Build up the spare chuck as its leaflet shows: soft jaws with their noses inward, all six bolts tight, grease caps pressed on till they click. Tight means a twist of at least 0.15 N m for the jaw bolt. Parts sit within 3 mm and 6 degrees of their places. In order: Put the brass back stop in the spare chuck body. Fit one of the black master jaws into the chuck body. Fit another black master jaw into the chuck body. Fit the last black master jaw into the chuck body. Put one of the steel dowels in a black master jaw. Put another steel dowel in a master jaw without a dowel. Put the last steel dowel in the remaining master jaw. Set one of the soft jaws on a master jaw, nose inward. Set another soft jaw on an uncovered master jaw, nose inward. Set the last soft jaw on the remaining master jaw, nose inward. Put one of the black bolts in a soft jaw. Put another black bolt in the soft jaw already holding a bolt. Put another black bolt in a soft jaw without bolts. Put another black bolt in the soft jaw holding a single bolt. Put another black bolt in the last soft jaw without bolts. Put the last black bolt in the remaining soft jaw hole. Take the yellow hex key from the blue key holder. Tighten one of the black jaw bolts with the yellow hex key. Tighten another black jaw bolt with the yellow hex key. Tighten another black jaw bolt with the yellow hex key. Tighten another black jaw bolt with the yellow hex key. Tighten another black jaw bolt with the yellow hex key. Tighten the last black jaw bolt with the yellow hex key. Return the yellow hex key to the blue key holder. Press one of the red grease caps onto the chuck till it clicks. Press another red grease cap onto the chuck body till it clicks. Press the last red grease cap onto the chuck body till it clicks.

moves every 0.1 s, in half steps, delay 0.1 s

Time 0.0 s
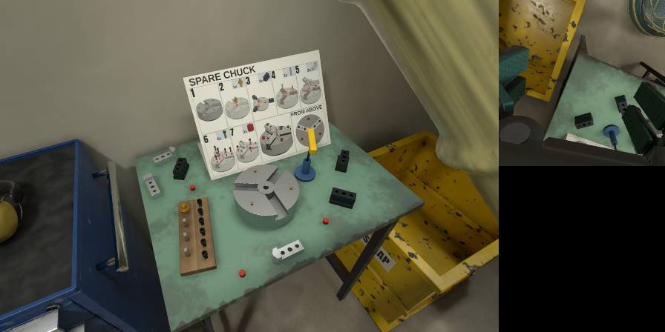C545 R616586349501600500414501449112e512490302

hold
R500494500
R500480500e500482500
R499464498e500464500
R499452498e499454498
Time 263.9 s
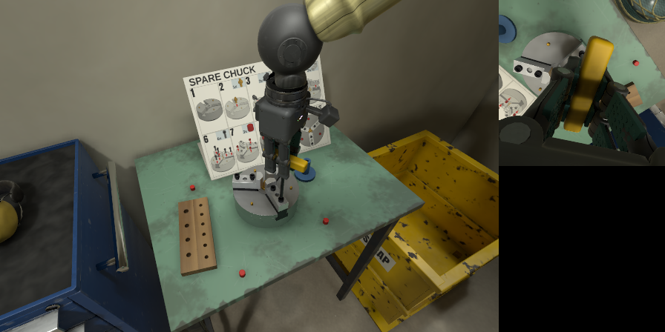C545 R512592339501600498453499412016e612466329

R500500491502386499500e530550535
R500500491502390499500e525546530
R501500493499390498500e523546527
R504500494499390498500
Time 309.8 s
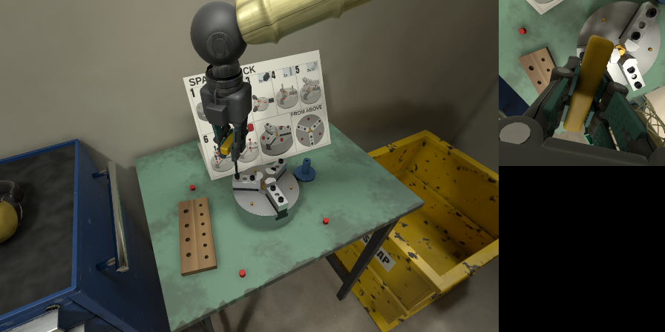C545 R487593354501600501587499451016e601499353

R494500505498608501500e482470486
R495500504498608501500e482468484
R496500506499606503500
R499500507498608501500e484466481
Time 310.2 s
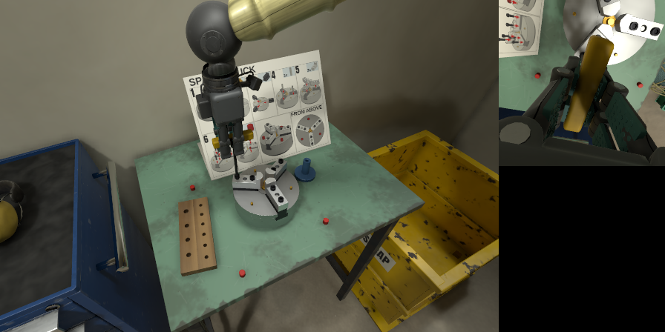C545 R486594356502600500524499403016e597492350

R499500507500612500500e484466481
R501500506500612500500
R503500507501612502500e484458475
R507500506501614502500e486458471
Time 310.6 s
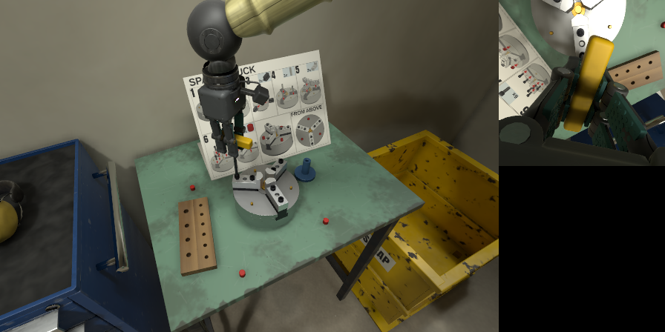C545 R486594357502600498445500416016e593484346

R509500505500612500500e482454466
R508500503500614500500e476450463
R509500500500616500500
R508500498500616500500e461442450
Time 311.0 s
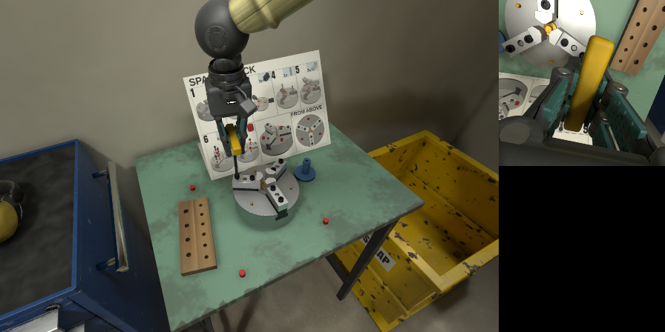C545 R488594359500600498401500487016e590474339

R508500494499618498500e455442446
R507500492499618498500e448442440
R507500490499616498500e442444437
R504500489499618498500e433446432
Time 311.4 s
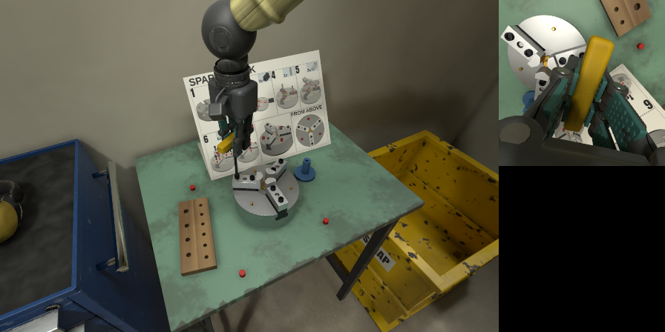C545 R490594358499600498428500569016e581462327

R504502489499618498500e425450429
R503496492499586498500e442464443
R500486496501528497500
R498482501501468497500
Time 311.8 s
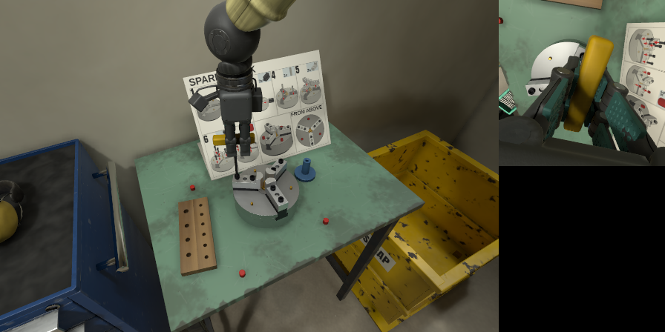C545 R491594356498600500499500600016e568452314

R498490505499420498500e558532553
R498498510499394498500e572550574
R496502511499384498500e567556572
R492500506499382498500e557558566
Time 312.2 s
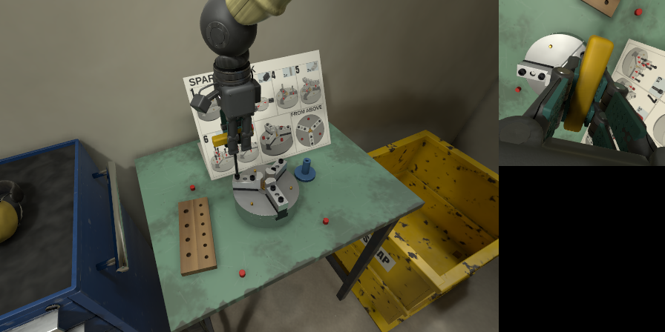C545 R490591357500600499452500588016e577457321

R490498502500384500500e550558560
R492498502500384500500e543556555
R492500502500384500500e536556549
R491502500502384499500e529554544
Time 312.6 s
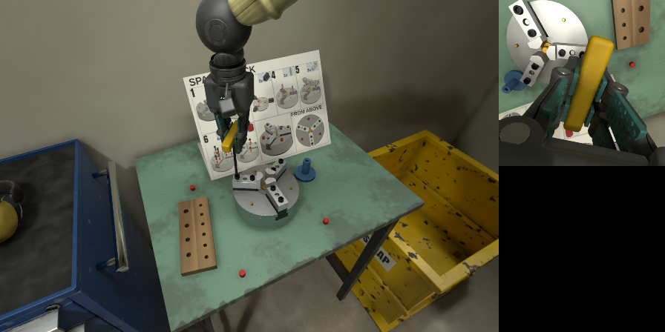C545 R489591358500600498402501519016e588469335

R492500497501386497500e525552539
R492498493501386497500
R492500493499386498500e519544531
R495500494499388498500e521546530
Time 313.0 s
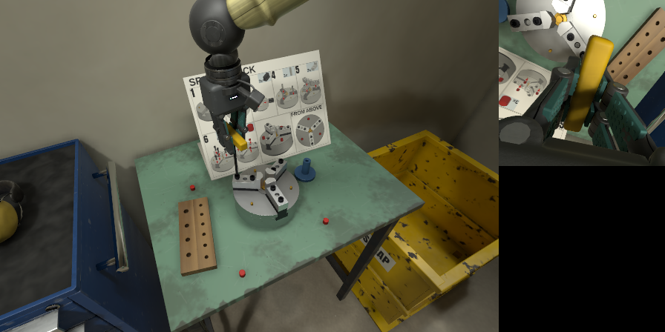C545 R487591358502600499422501437016e593480343

R497500493500390500500e518542525
R498500492500390500500e519538522
R499500489502388499500e516536521
R502500490501390497500e517534518
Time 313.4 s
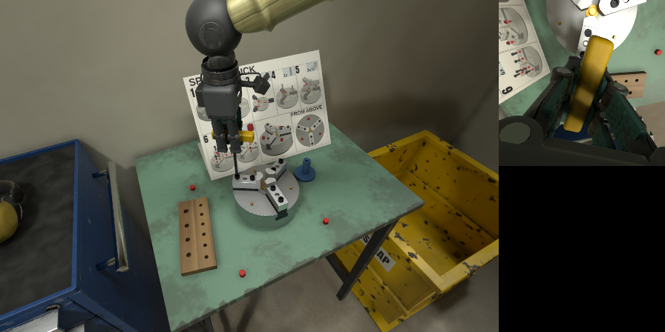C545 R486591356502600500495500400016e597489349

R503500492499392498500e517534517
R504500494499394498500
R504500494500394500500e519532513
R506498495502396499500
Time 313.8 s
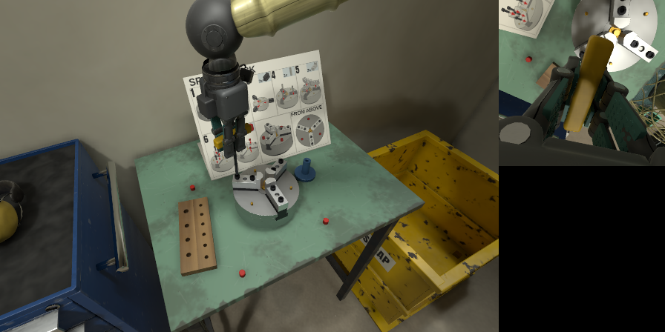C545 R487591355502600501570499428016e600496352

R507500497502396499500e521532512
R507500497500394500500e519534513
R508500498499394498500e521532512
R508500503501398497500e518528509
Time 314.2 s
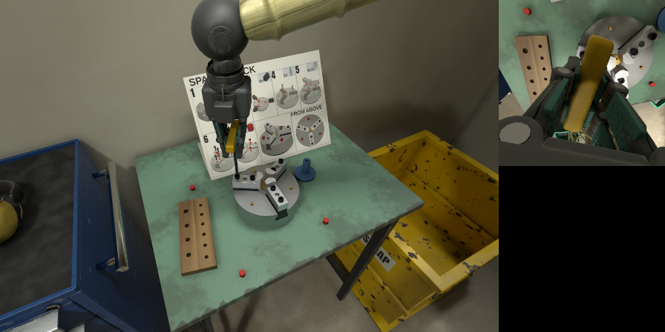C545 R488591354501600502600499500016e605503355

R505500502500414500500
R503500501500454500500
hold
hold
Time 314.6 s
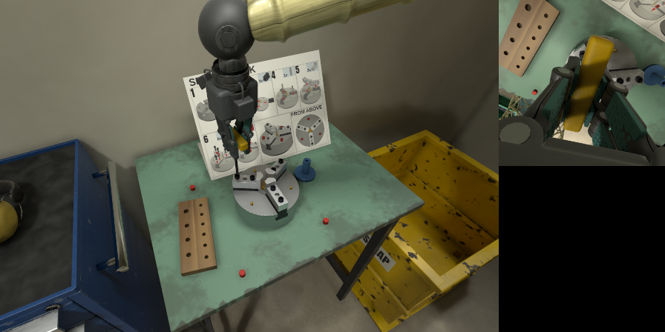C545 R490592354500600501583500555016e608508356

R497498499500500500500
hold
R499500498
R499504498
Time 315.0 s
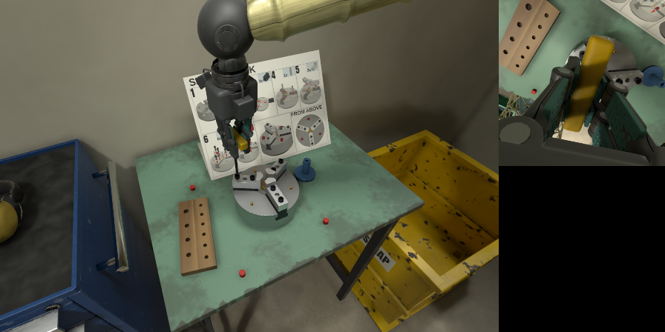C545 R489591354500600501583500556016e607508356

R499508498
R500510500
R499508498501516502500
R496506497500556500500e493492499
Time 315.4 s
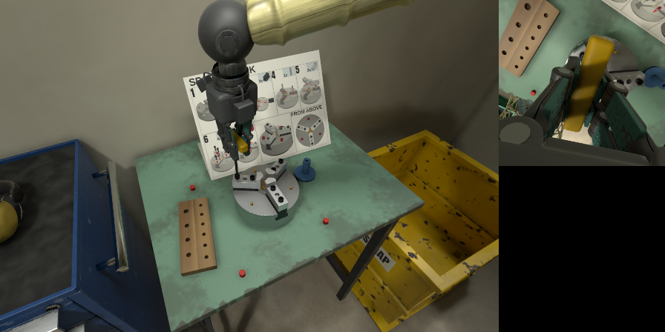C545 R489593354499600501584500554016e607508357

R494502496500588500500
R492502497498600501500e483474492
R492500497498602501500e481476491
R491500500498604501500
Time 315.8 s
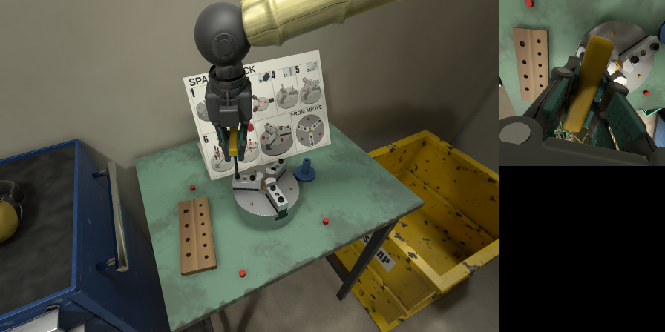C545 R488594354500600502600500493016e605504355

R491500500498606501500e478472490
R492500502498608501500e480474490
R493500503498608501500e479472488
R494500505498608501500e483472488
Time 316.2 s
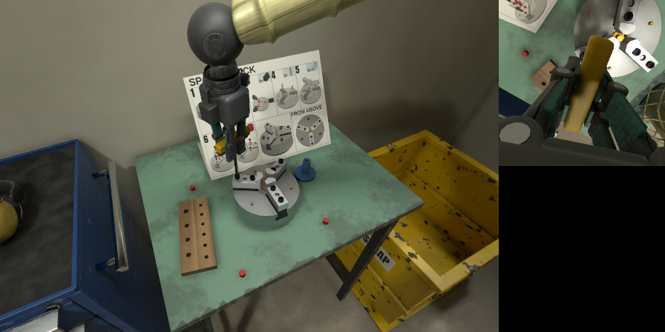C545 R487594355502600501564499423016e600498353

R494500505498606501500e482470486
R496500506498608501500e483468483
R499500507501610502500e487468482
R502500508501612502500
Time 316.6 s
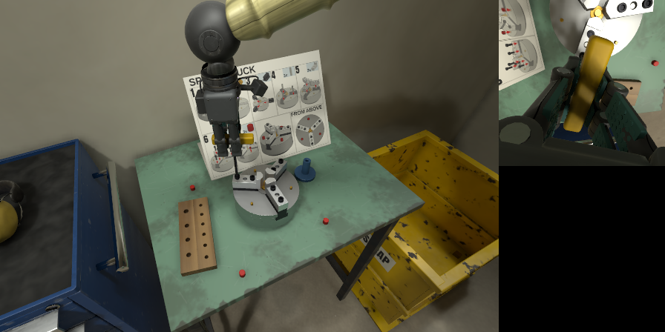C545 R486594356503600499488499401016e596491350

R502500508499614503500e490462478
R503500507498612501500e487462477
R505500506500612500500e487458473
R508500503500612500500e485454467
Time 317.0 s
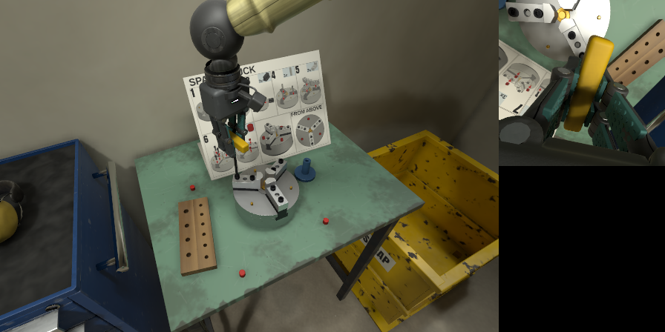C545 R487594358502600497418500443016e593483345

R509500500501612502500e480450463
R509500500500612500500e477448460
R508500498499614498500e469446457
R508500494499618498500e461442450
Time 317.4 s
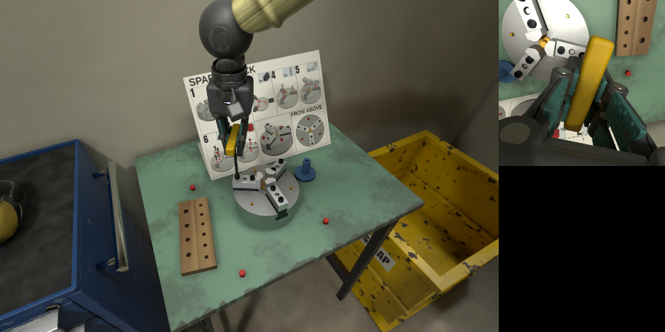C545 R489594359499600497403500524016e590473338

R507500492500618500500e452438441
R507500490500618500500e444438436
R504500489499618498500e436444433
R503500488499616498500e428448430
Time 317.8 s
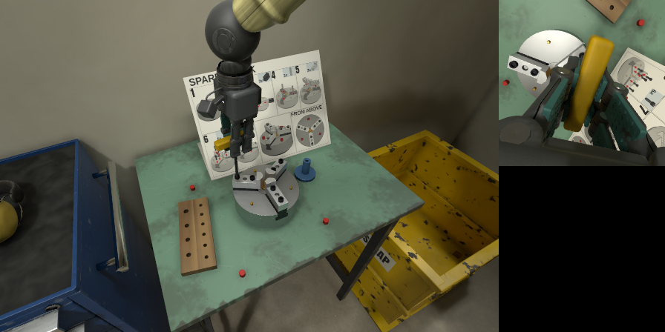C545 R490594357497600499458500591016e580460326

R503494492499574498500e443460440
R501484497499516498500e470476463
R499484503498458496500
R496492506499412498500
